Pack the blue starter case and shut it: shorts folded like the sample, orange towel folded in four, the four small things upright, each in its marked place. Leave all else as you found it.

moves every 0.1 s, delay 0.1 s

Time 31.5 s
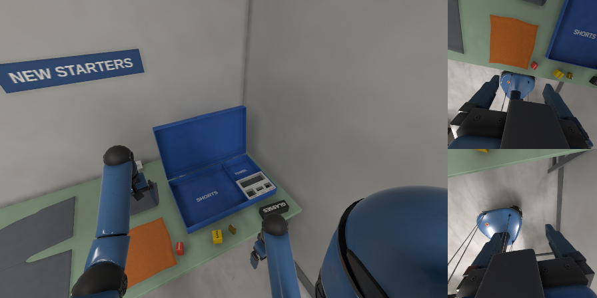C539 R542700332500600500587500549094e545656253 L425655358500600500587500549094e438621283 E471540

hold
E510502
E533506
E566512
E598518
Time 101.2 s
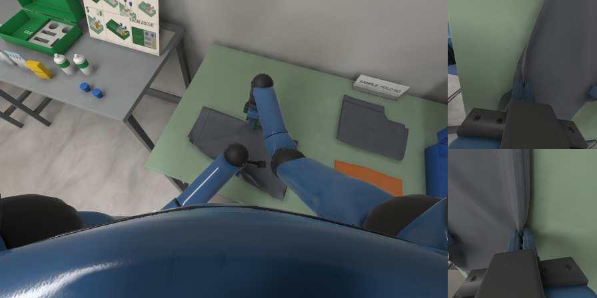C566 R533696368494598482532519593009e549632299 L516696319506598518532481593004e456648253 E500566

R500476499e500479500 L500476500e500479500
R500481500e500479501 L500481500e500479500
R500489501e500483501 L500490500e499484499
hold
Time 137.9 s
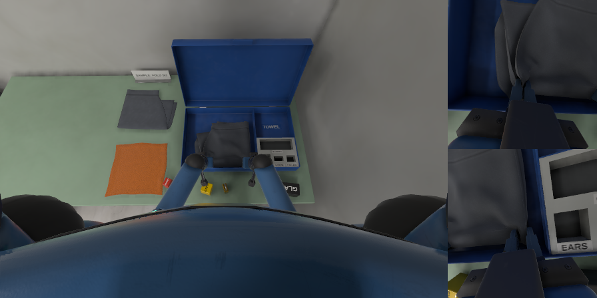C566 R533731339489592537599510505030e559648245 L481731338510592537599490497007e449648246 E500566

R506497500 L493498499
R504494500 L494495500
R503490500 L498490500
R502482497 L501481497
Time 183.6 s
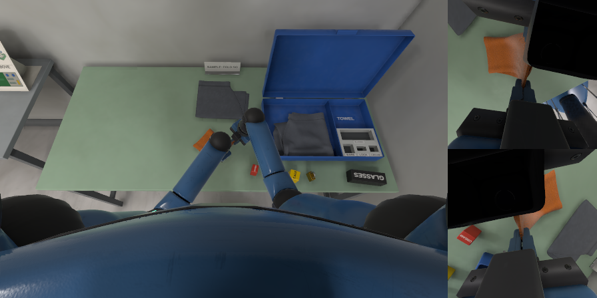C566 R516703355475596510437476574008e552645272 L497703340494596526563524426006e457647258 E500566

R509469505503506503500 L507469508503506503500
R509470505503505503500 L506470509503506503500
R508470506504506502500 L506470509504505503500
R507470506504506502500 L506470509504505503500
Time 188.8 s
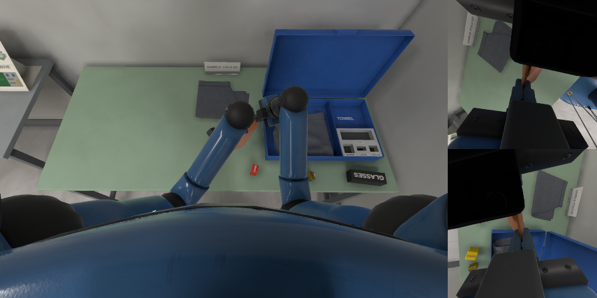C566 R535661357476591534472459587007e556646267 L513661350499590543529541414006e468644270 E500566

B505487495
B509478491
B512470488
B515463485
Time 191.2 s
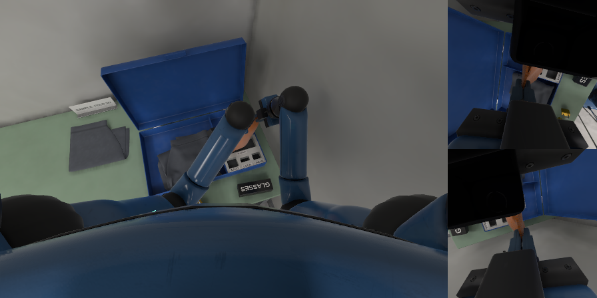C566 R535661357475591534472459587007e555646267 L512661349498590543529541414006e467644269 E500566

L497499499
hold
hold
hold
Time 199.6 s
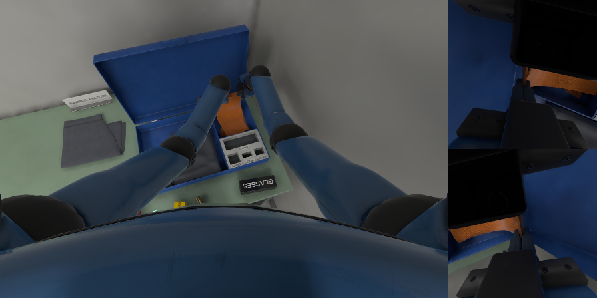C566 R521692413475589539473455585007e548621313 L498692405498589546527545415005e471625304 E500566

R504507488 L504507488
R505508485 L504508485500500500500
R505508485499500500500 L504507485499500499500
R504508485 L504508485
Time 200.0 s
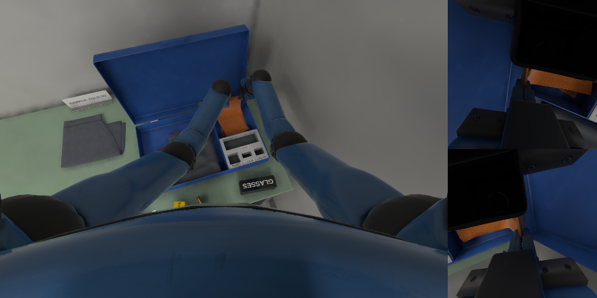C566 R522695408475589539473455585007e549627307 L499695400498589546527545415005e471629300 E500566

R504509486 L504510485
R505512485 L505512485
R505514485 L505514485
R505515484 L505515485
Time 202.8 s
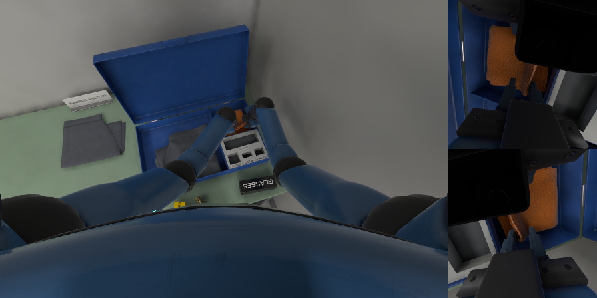C566 R530714385480595524471470591029e552635294 L507714377503595532529530409029e471635290 E500566

R501487495496500499500 L501487495496500499500
R502481495497500499500 L501480495496500499500
R502474493497500499500 L501474493497500499500
R503471492497500499500 L502471492498500499500
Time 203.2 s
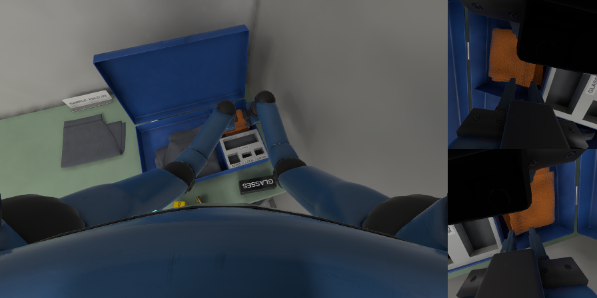C566 R530706383481596520471476592029e552637293 L507706375504596527529524408029e470636289 E500566

R503471492 L502471491498500500500
R503470492498500500500 L502470491498500500500
R503472492497500500500 L502472492498500499500
R502484495 L501483495
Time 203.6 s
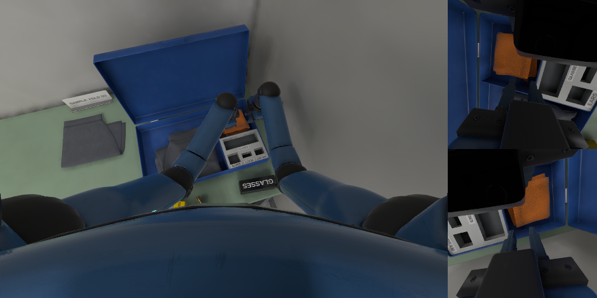C566 R532693379482597516471479593029e552638291 L508693372505597524529522407029e469637286 E500566

hold
hold
hold
R500499500
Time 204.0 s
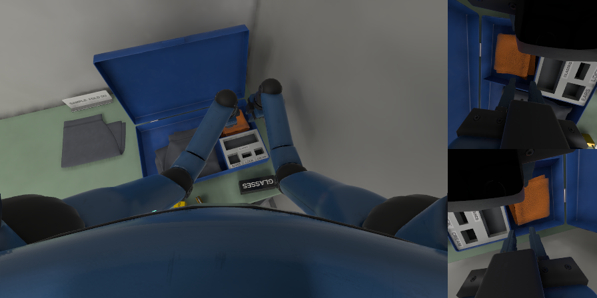C566 R532692379482597516470479593029e553638290 L508692371506597524530521407029e469638286 E500566

B497502504
B489507516
B478514533
B468520548
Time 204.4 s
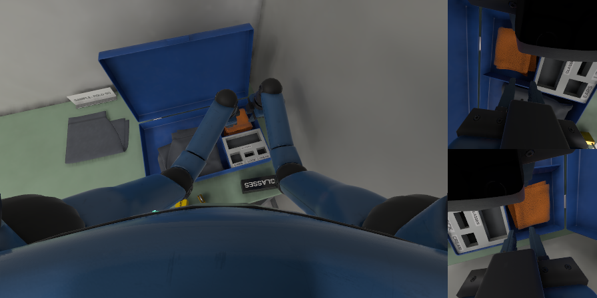C566 R531693378481597515471480593029e550638288 L507692370505597523529521407029e467637284 E500566

B460524557
B458526560
R499497497501500499500 B460525558
B466521550
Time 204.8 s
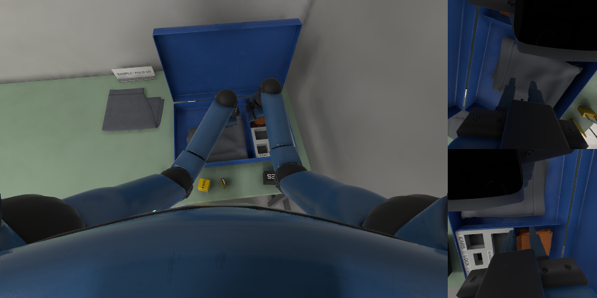C566 R533691379483597516470479593029e554638291 L509691372506597524530521407029e471638287 E500566

R504502502 B475514537
B487507521
hold
hold
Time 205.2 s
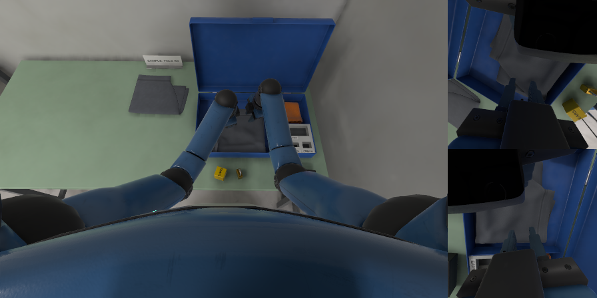C565 R532691380483597517470479593029e553638292 L508691372506597524530521407029e469638287 E500566

hold
hold
hold
hold
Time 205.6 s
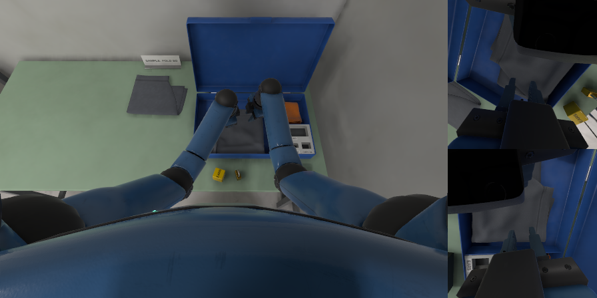C566 R532692379482597516470479593029e552638290 L508692371506597523530521407029e469637285 E500566

hold
hold
hold
hold
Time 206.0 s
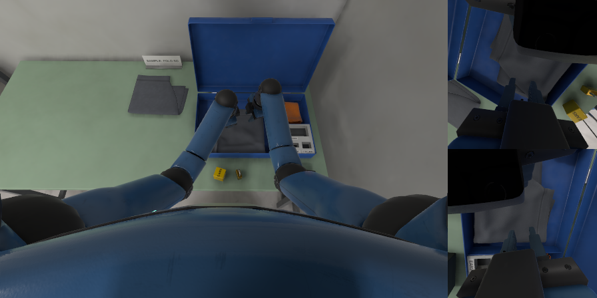C566 R532692379482597516470479593029e552638290 L508692371506597524530521407029e469638286 E500566

R495501491499503499504 L491499497500498500500
R491501481498505498507 L482498494499496499500
R489501478498506498500 L477499492499495499500
R489502479498506498509 L475498492499494500500
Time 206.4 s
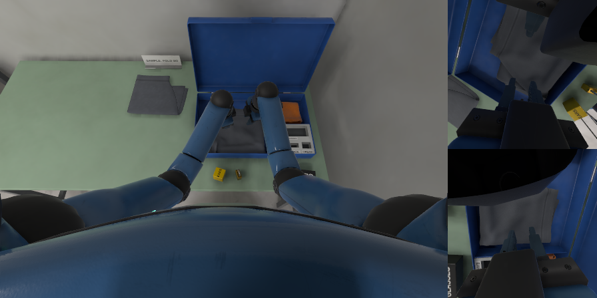C566 R529692373485598515476482595034e551640285 L502691369505597523534520408029e466639283 E500566

R490503480498506498500 L473499492499494500500
R491503480498506498503 L472499493499493499500
R490503480498505499500 L469500492498492499500
R490502480498505498503 L466499490498492500500
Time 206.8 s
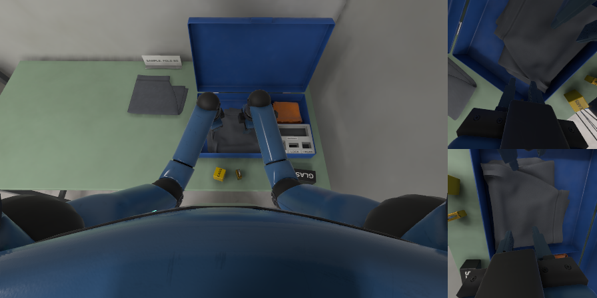C566 R524694364489598513484485598041e550643278 L489691365504598521544517412029e460642278 E500566

R490502479497506498500 L464498489499492500500
R489502479497506498503 L462499489499491499500
R490503479498506498500 L461499488498491499500
R490502480498506499500 L460499488498491499500
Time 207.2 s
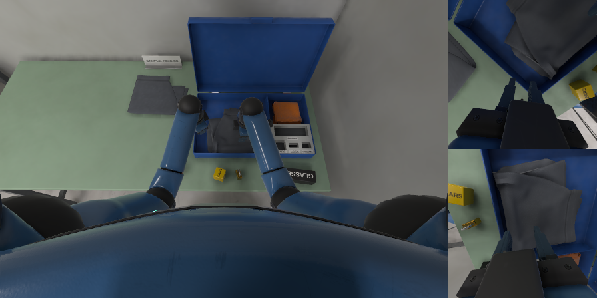C566 R520695355494599511493489599047e550645273 L472690360503598520556515418029e455645272 E500566

R490502480498506499500 L459499489498490499500
R490502480498506498505 L458499488498490500500
R490503479497506498500 L458498488498490500500
R490503479497505498503 L458498487498490499500
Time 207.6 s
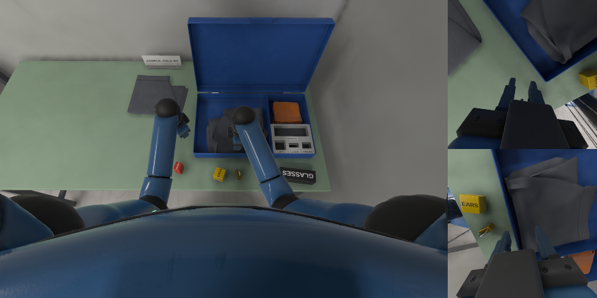C566 R516696345497600508502492600052e549646268 L454690355501598517568512427029e450646266 E500566

R490502479498505498500 L458498488498490499500
R490502480498506498500 L458499488498490500500
R490504483498506499500 L459499488498490500500
R491506484498505500504 L460498488498490499500
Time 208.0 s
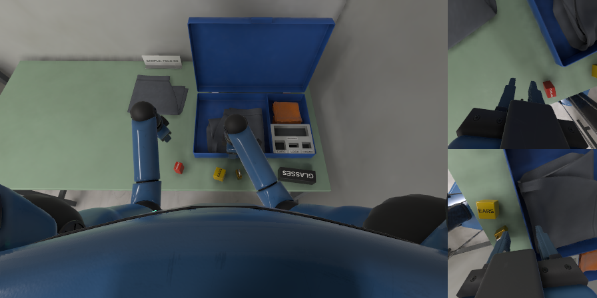C566 R511697337500600505510495599055e549646264 L435689349501599515578509439029e447647263 E500566

R491506485499504501500 L461498489498491499500
R491506485499505501500 L463499489498491500500
R491506485499505500500 L465499489498491500500
R491506485499505500505 L466499490498492500500
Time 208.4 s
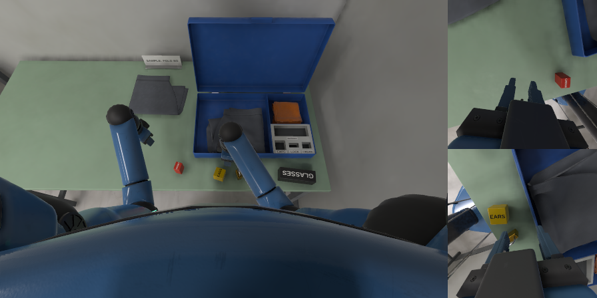C566 R507700330500600503518497598059e550647261 L418689344500599512586506450029e444647263 E500566

R491506485499505500500 L468498491499492500500
R490506486499505500500 L470498492499493499500
R490506485498504501500 L472499492499494499500
R491506485498504501504 L475499492499494500500
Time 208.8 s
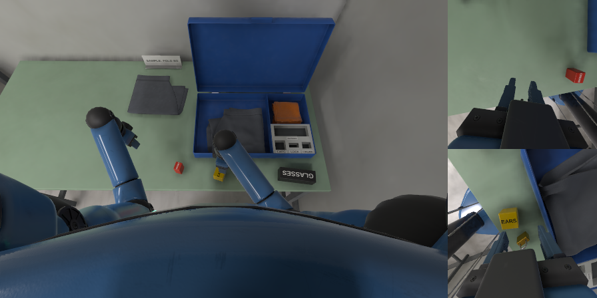C566 R503703323500600501525499597064e551647258 L405688340501599510591503460029e441646265 E500566

R491506485499505500500 L478499493498494500500
R492505486499505500500 L481499495499495500500
R495503492 L489499497
hold
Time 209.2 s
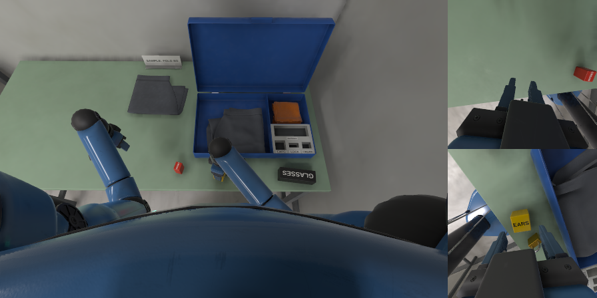C566 R500705318500600500531500595068e551648257 L397688338500600509594503466029e439645266 E500566

hold
hold
R499504500
R498509501
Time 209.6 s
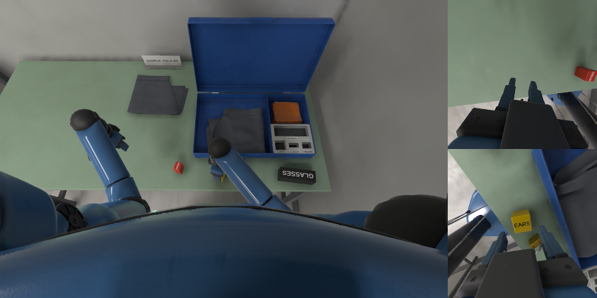C566 R500706318500600500531500595068e551648257 L397688338500600509594503466029e438645266 E500566

R497511502
R497511502
R498511501
R500510500
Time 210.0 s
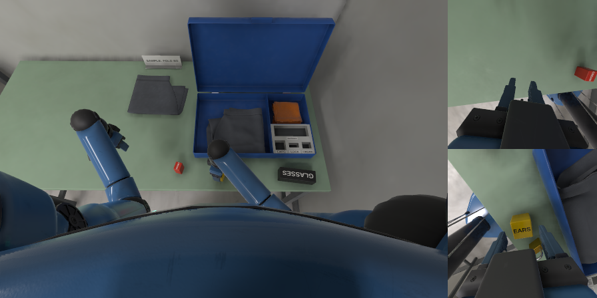C566 R499711319500600500531500595068e550647258 L397688338500600509594503466029e439646266 E500566

R501510500
R501511500
R500510500
R500509500
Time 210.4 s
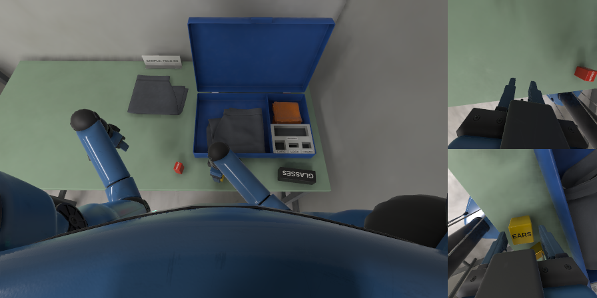C566 R499716319500600500531500595068e550647258 L397688338500600509594503466029e438646266 E500566

R500506500
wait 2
R500499500500500500460
R500500500500500500460
R500500500500500500460
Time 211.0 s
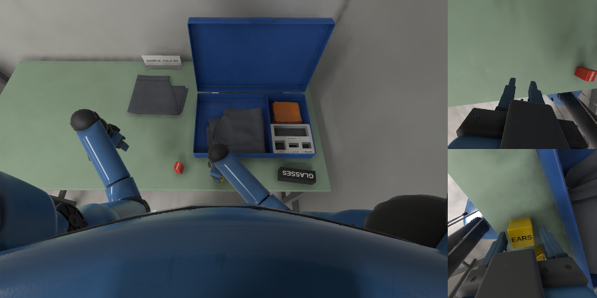C566 R499717319500600500531500595068e550647258 L397688338500600509594503466029e438646266 E500566

hold
hold
R500499500500500500460
R500499500500500500490
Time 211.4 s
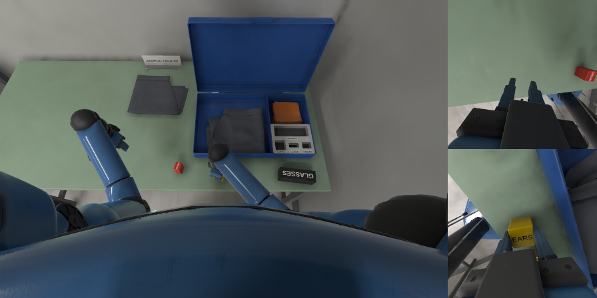C566 R499717319500600500531500595045e550647258 L397688338500600509594503466029e438646266 E500566

R500500500500500500490
R500500500500500500490
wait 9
R500491500
R500482500
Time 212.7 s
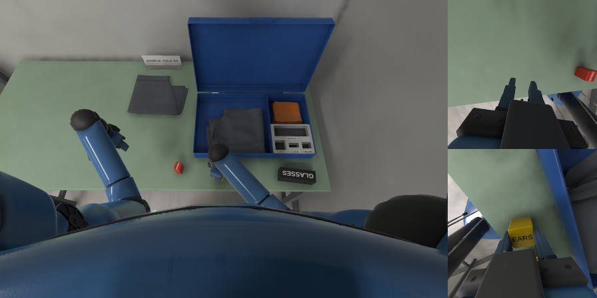C566 R499716319500600500531500595045e550647258 L397688338500600509594503466029e438646266 E500566

R501479500
R503479502500501500500
R510478507500505500500
R517477511500509500500
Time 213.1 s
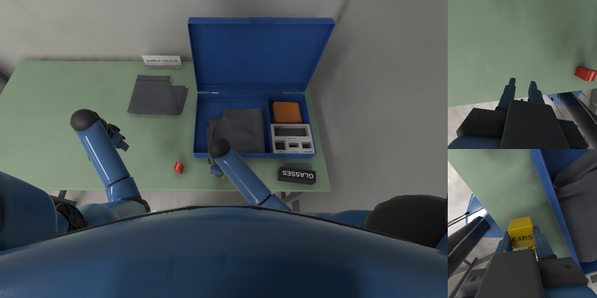C566 R501706321500600500534500594045e551647258 L397688338500600509594503466029e439646266 E500566

R521476513500511500500
R522478513500512500500
R524487513500513499500
R527495512500513499500
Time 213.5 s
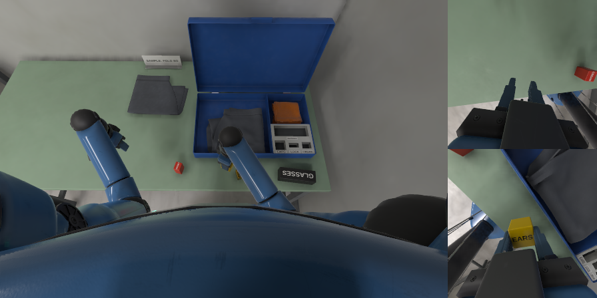C566 R510698326500600500551500586045e552647258 L397688338500600509594503466029e438646266 E500566

R528499512500514500500
R528500512500514500500
R528500512500514499500
R528499512500514499500
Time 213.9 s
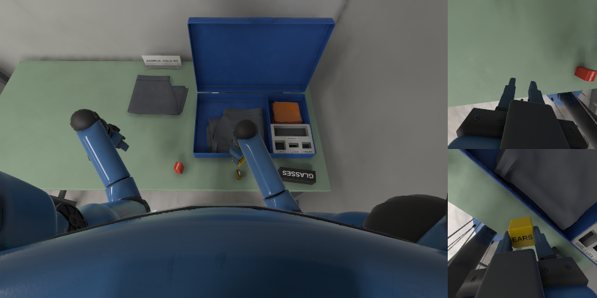C566 R523697332500600500568500573045e554647259 L397688338500600509594503466029e438646266 E500566

R528499512500514500500
R528499512500514500500
R528500512501514499500
R528500512501514499500
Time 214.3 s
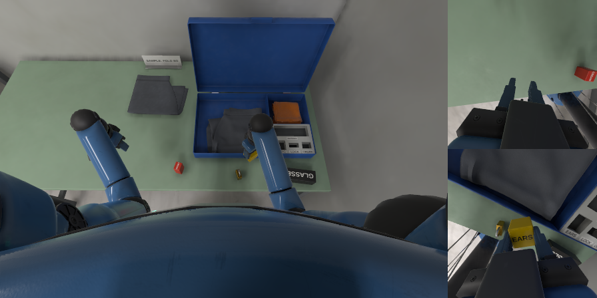C566 R536697337500600500582500557045e555647260 L397688338500600509594503466029e438646266 E500566

R528499512500513500500
R528499512500513500500
R528499512500514500500
R528499512500514500500
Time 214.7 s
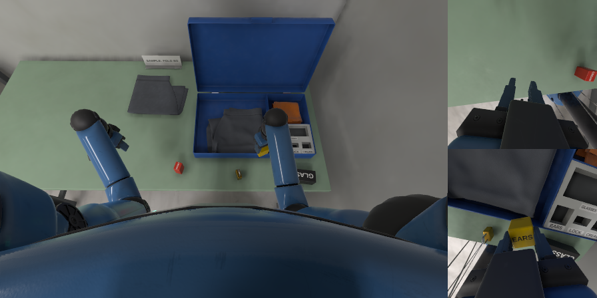C566 R548697343499600500592501538045e556647264 L397688338500600509594503466029e438646266 E500566

R528499512500514499500
R528499512500514499500
R527499512500514500500
R527501511500513500500
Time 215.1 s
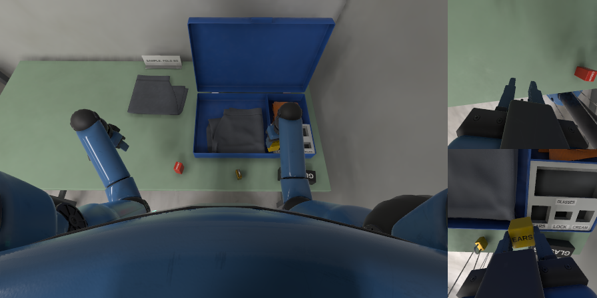C566 R560697349499600500599501517045e558646269 L397688338500600509594503466029e438646266 E500566

R522506510500511499500
R516512507500508499500
R514514506501507500500
R513513505501506500500
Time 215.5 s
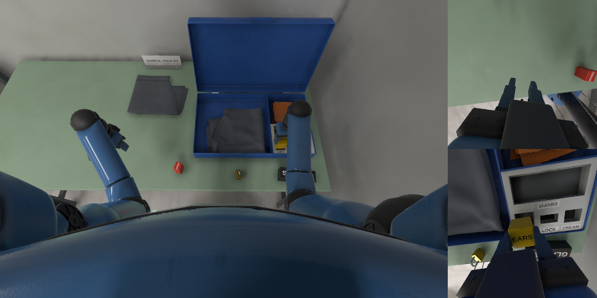C566 R569701352500600500600500503045e560645273 L397688338500600509594503466029e438646266 E500566

R508508504
R502502502500501500500
hold
hold
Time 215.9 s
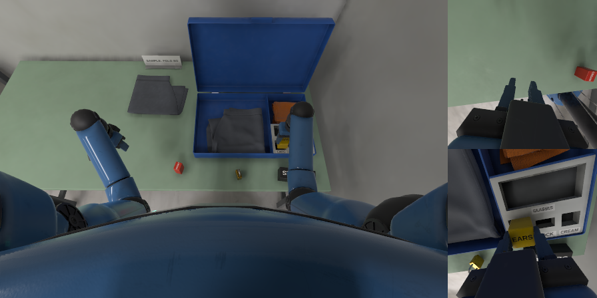C566 R571704354500600500600500500045e561644274 L397688338500600509594503466029e438646266 E500566

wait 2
R499500499
R498500499
R497500500
R497501500
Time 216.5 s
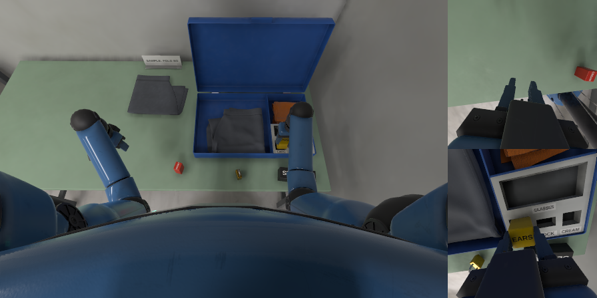C566 R570704353500600500600500500045e561645274 L397688338500600509594503466029e438646266 E500566

R498503500
R499505500
R499507499
R500510499
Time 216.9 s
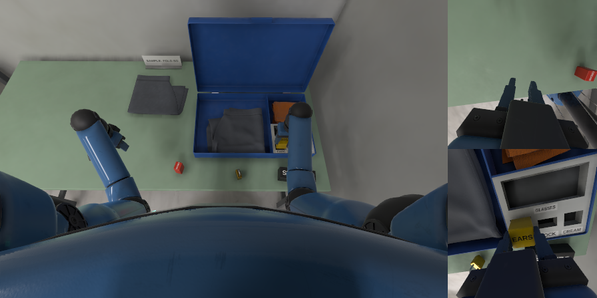C566 R570704354500600501600500500045e561645274 L397688338500600509594503466029e439646267 E500566

hold
L501501502499500500500
hold
hold
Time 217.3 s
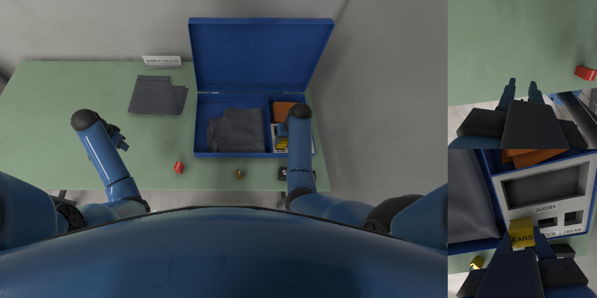C566 R570704354500600501600500500045e561645274 L397688338500600509594503466029e439646267 E500566

R500504500
R499499500
R499498499
hold
